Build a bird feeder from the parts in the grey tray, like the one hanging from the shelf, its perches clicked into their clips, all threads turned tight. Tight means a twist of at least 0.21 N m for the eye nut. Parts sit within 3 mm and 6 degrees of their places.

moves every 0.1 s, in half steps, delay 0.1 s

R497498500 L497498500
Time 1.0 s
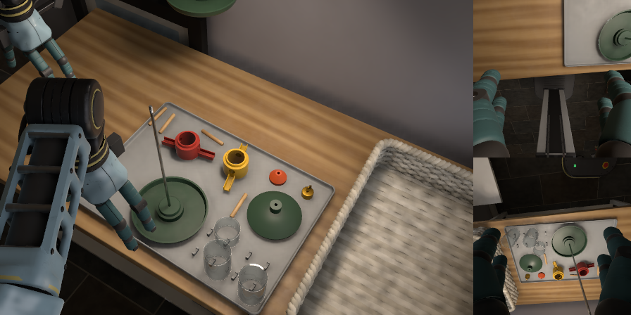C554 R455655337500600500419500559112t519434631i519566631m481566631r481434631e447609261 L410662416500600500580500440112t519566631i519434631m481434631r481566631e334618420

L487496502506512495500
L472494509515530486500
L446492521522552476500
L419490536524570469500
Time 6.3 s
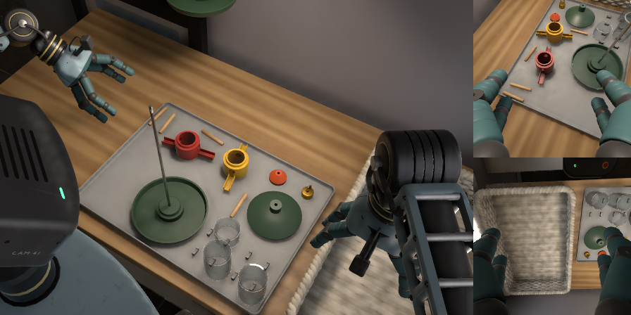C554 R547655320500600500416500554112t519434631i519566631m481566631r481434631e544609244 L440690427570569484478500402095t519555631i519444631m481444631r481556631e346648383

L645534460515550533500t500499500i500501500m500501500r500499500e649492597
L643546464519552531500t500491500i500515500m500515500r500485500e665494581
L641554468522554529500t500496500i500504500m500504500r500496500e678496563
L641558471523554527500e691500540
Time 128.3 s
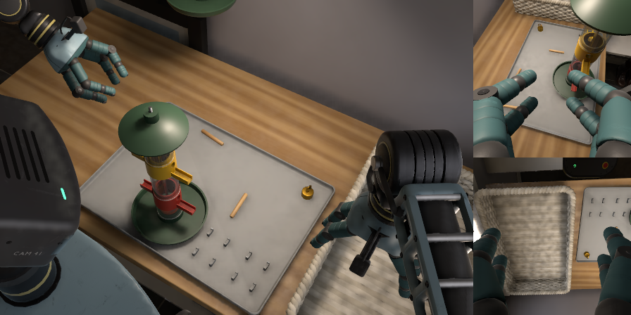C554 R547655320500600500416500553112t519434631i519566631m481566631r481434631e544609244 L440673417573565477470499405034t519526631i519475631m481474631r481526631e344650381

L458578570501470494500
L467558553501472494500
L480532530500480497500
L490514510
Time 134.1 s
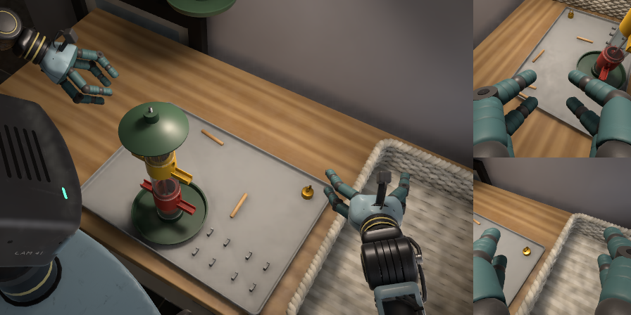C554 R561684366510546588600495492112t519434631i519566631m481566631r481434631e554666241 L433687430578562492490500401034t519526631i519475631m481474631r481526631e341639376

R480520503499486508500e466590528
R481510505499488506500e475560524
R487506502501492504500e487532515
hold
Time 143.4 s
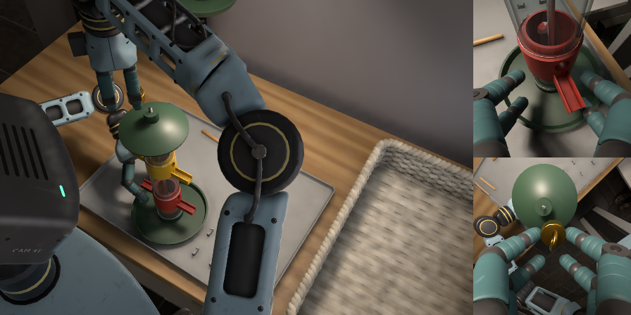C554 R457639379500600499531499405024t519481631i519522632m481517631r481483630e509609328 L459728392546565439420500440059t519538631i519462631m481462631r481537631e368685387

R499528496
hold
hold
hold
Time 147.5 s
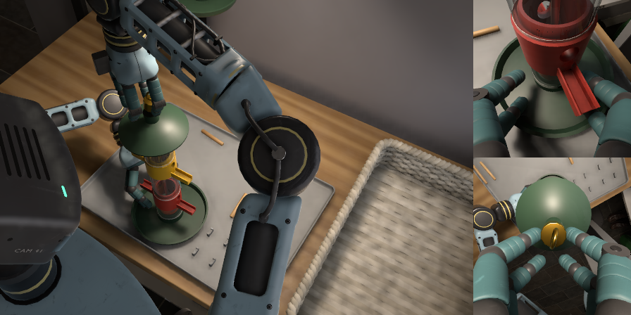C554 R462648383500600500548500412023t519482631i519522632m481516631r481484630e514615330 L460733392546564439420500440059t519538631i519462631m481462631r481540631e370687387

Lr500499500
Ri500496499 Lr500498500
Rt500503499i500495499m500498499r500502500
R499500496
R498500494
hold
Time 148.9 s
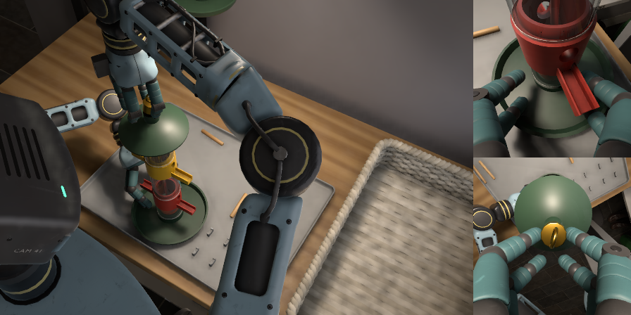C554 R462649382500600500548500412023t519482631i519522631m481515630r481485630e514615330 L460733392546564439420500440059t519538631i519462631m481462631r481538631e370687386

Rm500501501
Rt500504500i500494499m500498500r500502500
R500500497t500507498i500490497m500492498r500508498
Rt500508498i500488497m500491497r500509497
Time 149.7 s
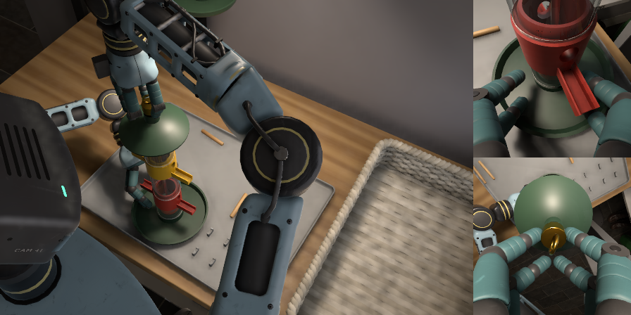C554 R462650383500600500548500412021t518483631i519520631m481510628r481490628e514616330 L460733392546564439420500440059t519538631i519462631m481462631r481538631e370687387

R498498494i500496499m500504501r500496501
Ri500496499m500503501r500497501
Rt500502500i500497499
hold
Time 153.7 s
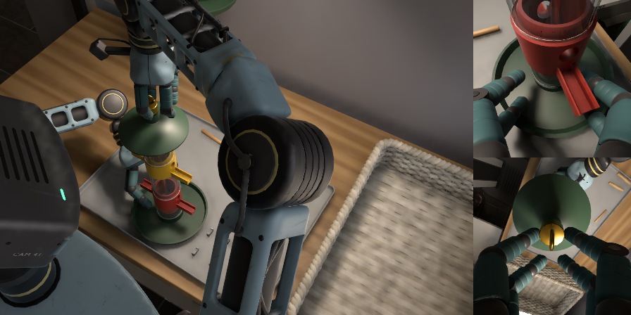C554 R470650383500600500515500599024t518480632i519521632m481515630r481486630e511600319 L460733392546564439420500440059t519538631i519462631m481462632r481538631e370687387

R485498484498646501500i500498499r500499500e502496496
R482500486498648501500t500503499e500500500 Lr500497500
R480500490498648501500m500501500e493498500 Lm500501500
R478500494500648500500e488500504
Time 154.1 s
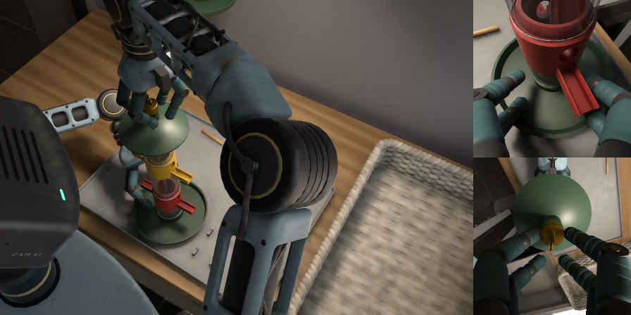C554 R468650380500600500585500552024t518480632i519521632m481515630r481485631e512599318 L460733392546564439420500440059t519538631i519462631m481461631r481538631e370688387

R477498500500646500500e476494501 L500510497
R480498503500628500500e470490497
R488498504500584500500 Lm500502501
R496500501500540500500
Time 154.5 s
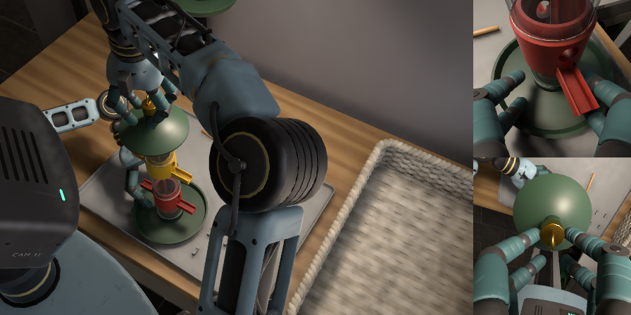C554 R464650380500600500595500470024t518480632i519521631m481516630r481484631e509598317 L460733392546564439420500440059t519538631i519462631m481461631r481538631e370688387

Rt501504499i500496499m500499500 L500512497
Rr500501500
L500510497m500502501
Lr500497501
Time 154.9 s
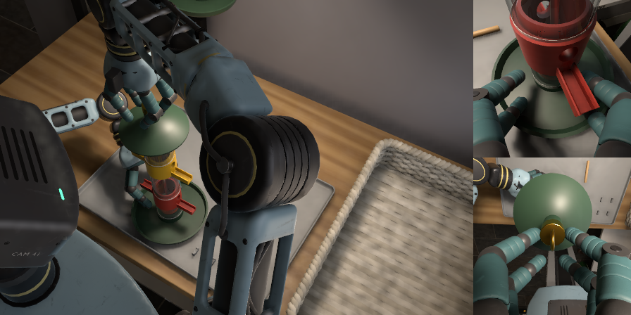C554 R463650380500600500589500454024t518481632i519521631m481516630r481484631e507597317 L460733392546564439420500440059t519538631i519462631m481461631r481538631e370688387

Rt500501500i500499500
R503500500500498500500t500499500i500501500m500501500r500499500 Lm500502500
Rt500497500i500503500m500504500r500496500
R502500499500496500500t500495500i500505500m500506500r500494500 Lm500503500
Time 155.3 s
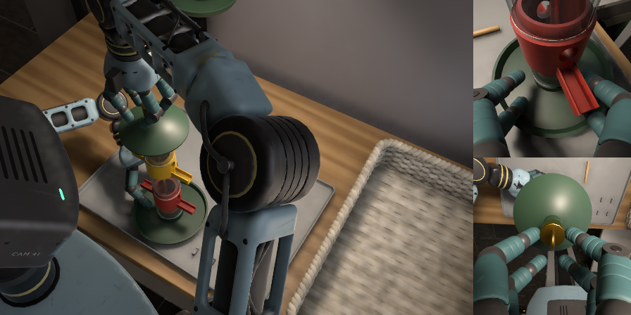C554 R464650380500600500589500454026t519479632i519522632m481516630r481485631e507597317 L460733392546564439420500440059t519538631i519462631m481461631r481538631e370688387

R508500497500462500500t500495499m500507500r500492500
R515500493500416500500t500497499i500501499m500506500
R522500496500378500500e538522511
R524500499501360502500t500501500r500498500e538524514 Lr500497500
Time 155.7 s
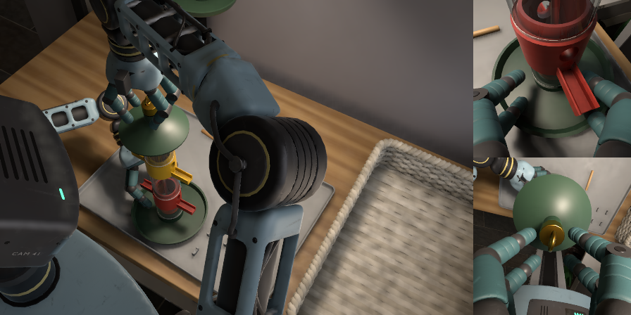C554 R465650380501600500598499482034t519475631i519525631m481523631r481477631e509598318 L460733392546564439420500440059t519538631i519462631m481462631r481538631e370688387

R524498505501354502500e532528516
R522500509501354502500e529532521
R520500513502354499500e523536523
R515502516502354499500e517536525
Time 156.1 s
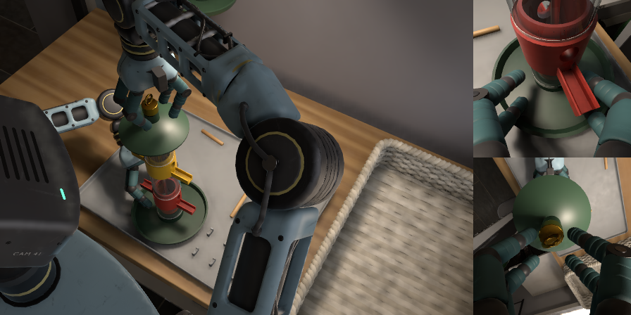C554 R469650381500600500578500563033t519476631i519525631m481524631r481476631e515603321 L460733392546564439420500440059t519538631i519462631m481462631r481538631e370687387

R512502519502354499500e507534525
R507500520500354500500e499532526
R501500522500354500500e494532525
R496500521500352500500e489530526
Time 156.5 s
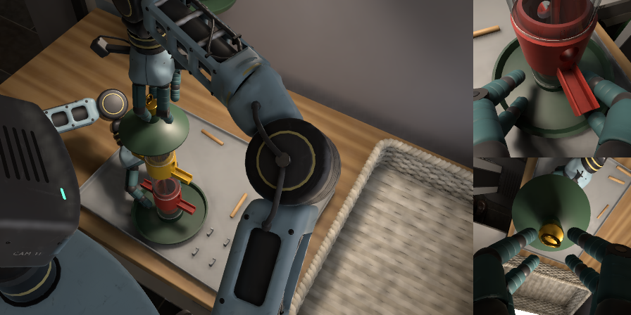C554 R470650384500600500502500600033t519476631i519525631m481524631r481476631e517609325 L460733392546564439420500440059t519538631i519462631m481462631r481538631e370687387

R492502519500352500500e485528524 Lm500503500
R488500517501352502500e481526522
R485500514503354500500e480524523
R480500510503354500500e479520519
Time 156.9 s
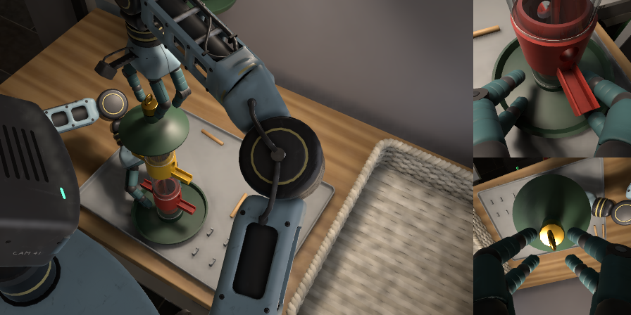C554 R469650388500600500424500565033t519476631i519525631m481524631r481476631e515613329 L460733392546564439420500440059t519538631i519462631m481462631r481538631e370687387

R479500506503354500500e482518516
R477500500500354500500e481518515
R478500494500352500500e485506507
R480500490500352500500e488498501 Lr500496500
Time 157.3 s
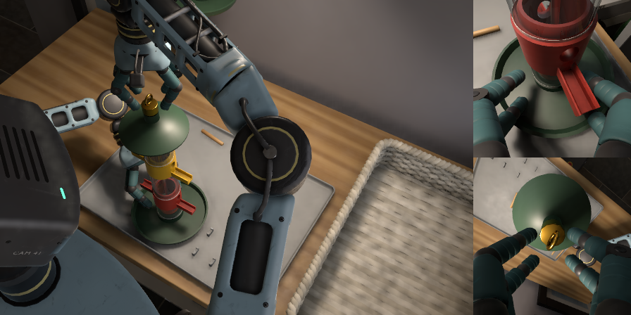C554 R465650389500600500401500484033t519476631i519525631m481524631r481476631e512617332 L460733392546564439420500440059t519538631i519462631m481462631r481538631e370687387

R482500486503354500500e496498501
R484500482503354500500e500496497
R489500478501354502500e506496495
R495500476500352500500e510500497
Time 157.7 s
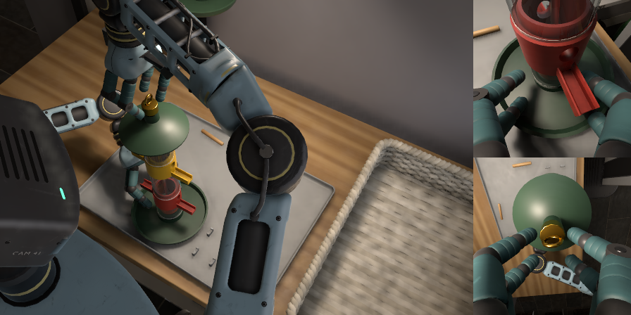C554 R462650387500600500449500414033t519476631i519525631m481524631r481476631e511617332 L460733392546564439420500440059t519538631i519462631m481462631r481538631e370687387

R499500476500354500500e516508501
R503500475500356500500e520514503
R504500482501392502500 Lr500496501
R504500489500440500500 Lm500504500
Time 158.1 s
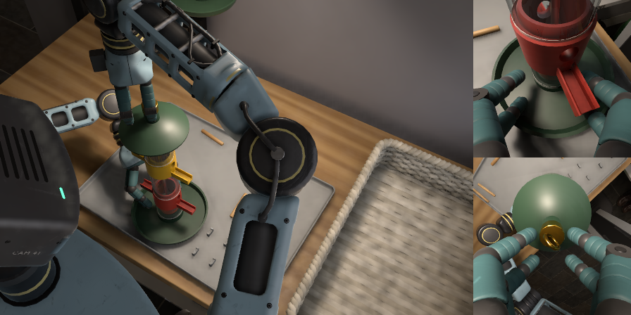C554 R461650383500600500532500405033t519476631i519525631m481524631r481476631e513617332 L460733392546564439420500440059t519538631i519462631m481462631r481538631e370687387

R502500496500478500500
hold
hold
hold
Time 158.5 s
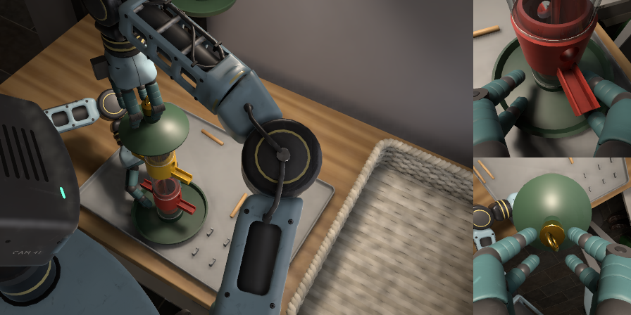C554 R461650382500600500548500412033t519476631i519525631m481524631r481476631e514618332 L460733392546564439420500440059t519538631i519462631m481462631r481538631e370687387

Lr500496500
hold
R502500499
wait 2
R502504499500502500500t500505500i500496500m500496500r500504500
R502508499
Rt500505500
R502504499500510500500i500496500m500497500r500503500
R499500506500548500500t500503499i500496499m500497499r500504499
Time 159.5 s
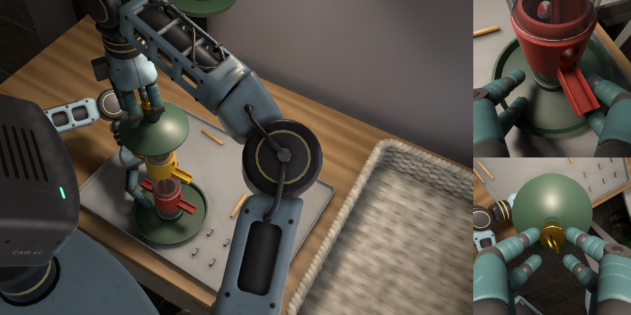C554 R462651382500600500547500412025t519480631i519521631m481521630r481479631e515619332 L460733392546564439420500440059t519538631i519462631m481462631r481538631e370687387

R498500514500594500500t500506497i500491497m500492497r500509497e485486497
R500500520500628500500t500510497i500487496m500488496r500512496
R503500520500642500500t500509497
R507500520500646500500t500509498i500486496m500492498r500507498e485486497
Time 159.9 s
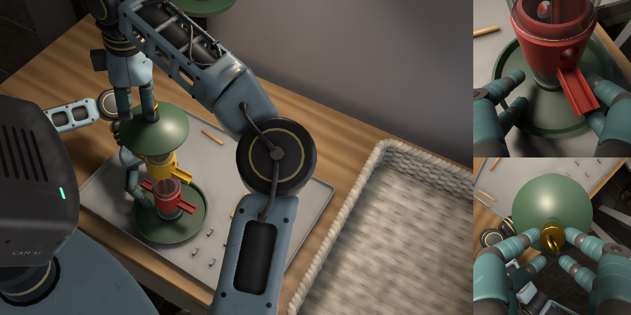C554 R461651384500600500505500400022t518482630i519520630m481514628r481487628e513617332 L460733392546564439420500440059t519538631i519462631m481462631r481538631e370687387

R512500519500646500500m500496499e486486498 Lm500505500
R515498516500646500500t500508498i500488496m500499500r500501500e492484493
R520500513500646500500t500506498i500490497m500503501r500497501e497484492
R522500509500646500500t500504499i500493498m500506502r500495502e503484490
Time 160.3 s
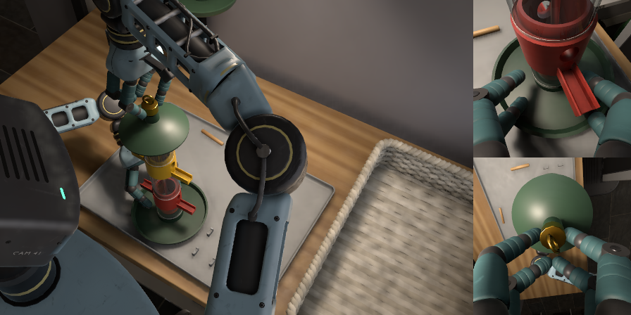C554 R463651388500600500427500432021t518482631i519520631m481507627r481493627e511615331 L460733392546564439420500440059t519538631i519462631m481462631r481538631e370687387

R524500505500648500500t500503499i500495498m500507502r500493502e506484488
R524500499500648500500t500502499i500496499m500507502r500493502e510482487 Lr500495500
R524500495498646501500e512478483
R523500490498646501500t500505499i500492498m500499500r500501500e513476480
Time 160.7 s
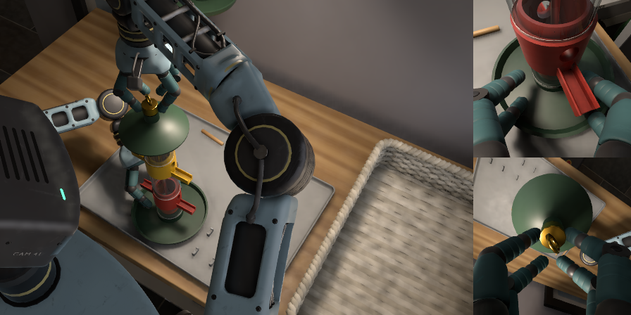C554 R466651389500600500401500512023t518481631i519520631m481514629r481487629e512612329 L460733392546564439420500440059t519538631i519462631m481462631r481538631e370688387

R519500485498646501500t500509498i500488496m500493498r500507498e513474478
R517500482500648500500t500510497i500486495m500491497r500509497e511472474 L500512497
R511498479500648500500t500511496r500508497e507468472
R507498477499648498500t500509498i500489497m500498500r500502500e501466472
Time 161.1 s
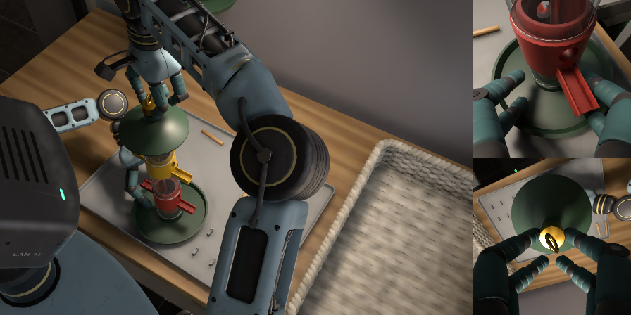C554 R470651387500600500445500584021t518481631i519519630m481510628r481490628e514607325 L460733392546564439420500440059t519538631i519462631m481462631r481538631e370688387

R503498478498646501500t500506499i500492498m500503502r500497502e495464471 Lm500505501
R496498478498646501500t500505499i500494499m500506503r500494503e488464471
R491500479498648501500t500504499i500496499m500506502r500493502e489472476
R488500481500648500500i500497500m500506502e489480483
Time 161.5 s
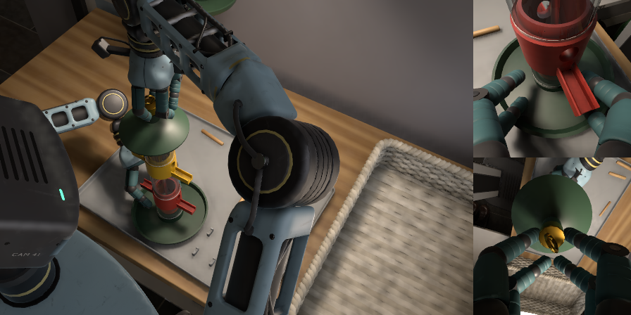C554 R470651383500600500529500596022t518481632i519519631m481510628r481490628e514601320 L460733392546564439420500440059t519538631i519462631m481462631r481538631e370687387

R485500484500648500500t500503499i500498499r500495501e493490490
R482500489498646501500m500504501e493496498
R480500493498646501500i500498499r500497501e488498501 L500510497
R479500499497646500500e484498505 Lm500504500
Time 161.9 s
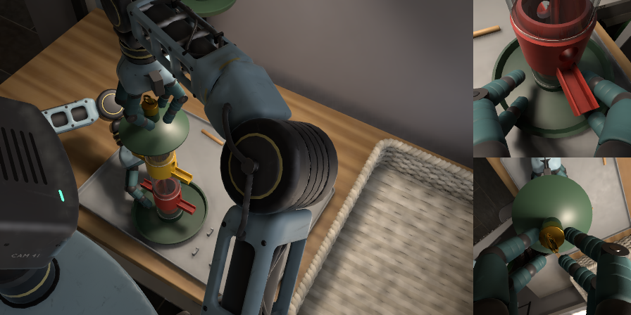C554 R467651380500600501592500538023t518480632i519520631m481516630r481484630e512599318 L460733392546564439420500439059t519538631i519462631m481462632r481538631e370688387

R478500501499640498500t501504499i499497499m500499500r500501500 Lr500495501
R486500501500600500500t501505498i499495498m500498499r500502499
Rt501506498i499494498m500497499r500503499
hold
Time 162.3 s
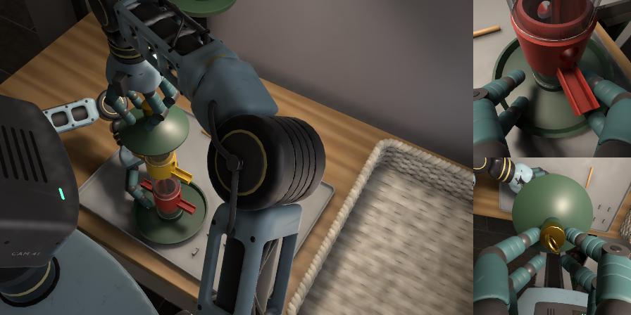C554 R464651380501600500592499461023t519481631i519520631m481516630r481484630e508598318 L460733392546564439420500440059t519538631i519462631m481462631r481538631e370687387

R502498499500504500500i499493498m500497499r500503499 Lr500495500
Ri499492498 Lm500504499
hold
Lm500503499
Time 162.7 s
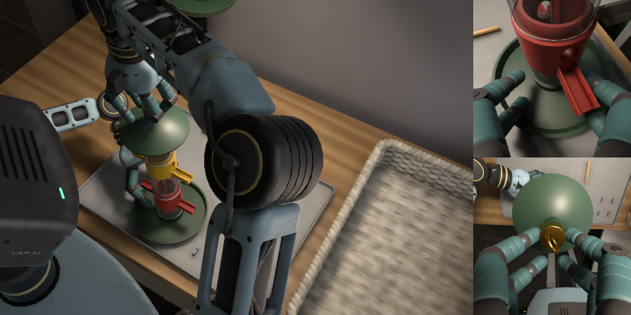C554 R464651380500600500589500454022t519481631i519520631m481514629r481487629e508598318 L460733392546564439420500440059t519538631i519462631m481462631r481538631e370687387

Rt500503499i500497499
R502500499500498500500t500501500i500501500m500501500r500499500
Rt500498500i500502500m500503500r500497500 Lm500502500
Rt500496500i500504500m500505501r500495501
R506500498500474500500t500495500i500504500m500505501r500495501 Lm500502501
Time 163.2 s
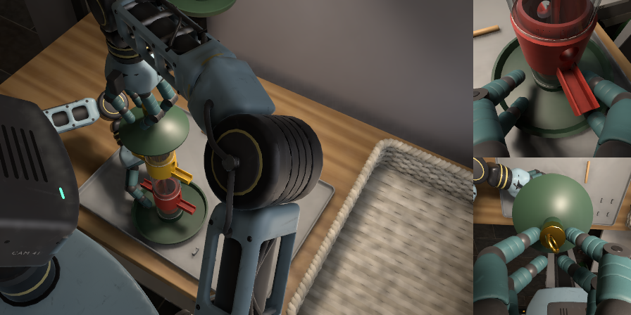C554 R464651380501600500589499455025t519480631i519522631m481514629r481486629e508598318 L460733392546564439420499440059t519538631i519462631m481463630r481538631e370687387

R514500495500428500500i500502500m500505501r500495501
R521500494501386502500m500505501r500494501e536522511 Lr500496500
R523500497501364502500m500505501r500494501e538526511
R524500502501356502500m500505501e534530515 Lm500501501
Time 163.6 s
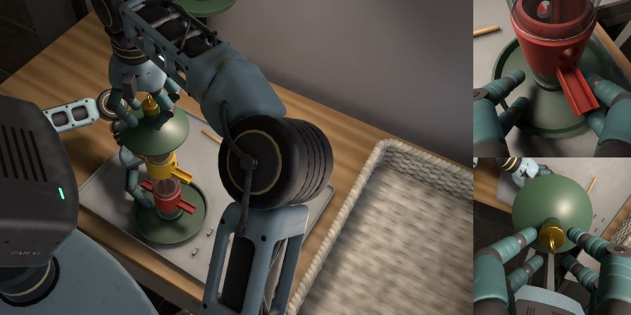C554 R466651380500600500600500497032t519476631i519524631m481520630r481480630e512600319 L460733392546564439420500440059t519538631i519462631m481463631r481538631e370687387

R523500507502354499500e530532520
R520500513502354499500e524534522
R517500515502354499500r500499500e515536523
R513502518500354500500e508536524
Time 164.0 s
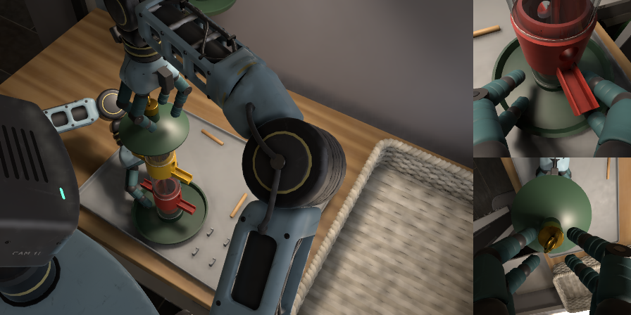C554 R469651381500600501567499574032t519475631i519524631m481524631r481477631e517605322 L460733392546564439420500439059t519538631i519462631m481463631r481538631e370687387

R509502521501354502500e502534526 Lm500499500
R504500522501354502500e497532525
R499500521501352502500e489530526
R495500519502352499500e484528525
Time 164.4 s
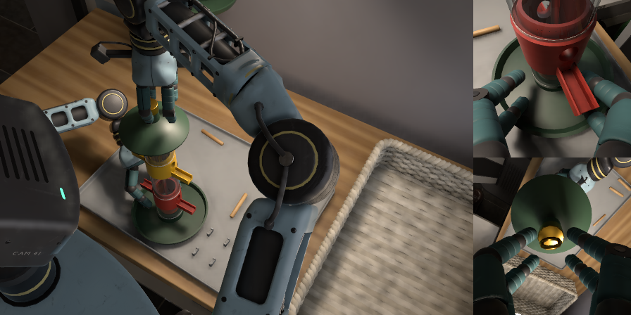C554 R470651385499600500486500599032t519475631i519524631m481524631r481476631e518611326 L460733392546564439420500440059t519538631i519462631m481463631r481538631e370687387

R489502518502352499500e480526523
R484502515502354499500e479522519
R481500512501354502500e479520519
R479500506501354502500e479518516 Lm500499500
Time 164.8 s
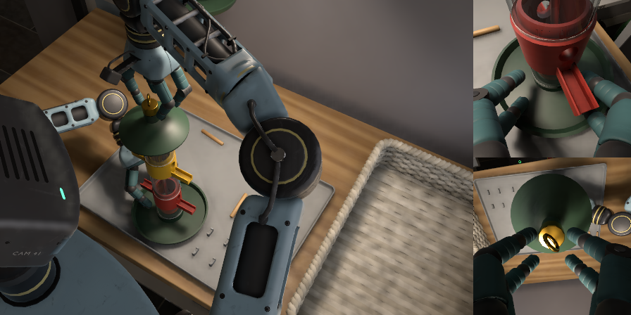C554 R468651388500600500415500553032t519475631i519524631m481524631r481476631e515615330 L460733392546564439420500440059t519538631i519462631m481463631r481538631e370687387

R478500501501354502500e481518515 L502510496
R479500496503354500500e486512511
R480500493503352500500e488500504 Lr500497500
R483500488503352500500e494498502 Lm500498501
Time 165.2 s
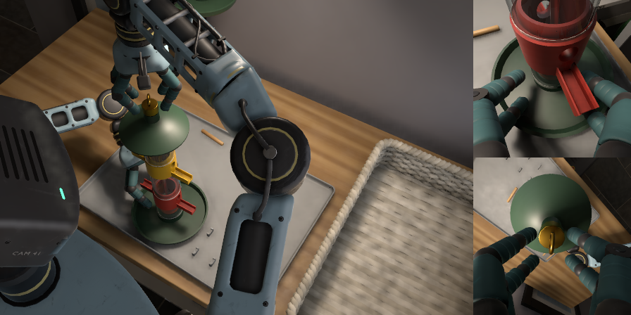C554 R464651389499600500405499469032t519475631i519524631m481524631r481476631e512618332 L460733392546564439420500440059t519538631i519462631m481463631r481538631e370688387

R484500482503352500500e497496500
R489500478500354500500e502494496
R493498478500354500500e508498497
R499500476500354500500e514506499
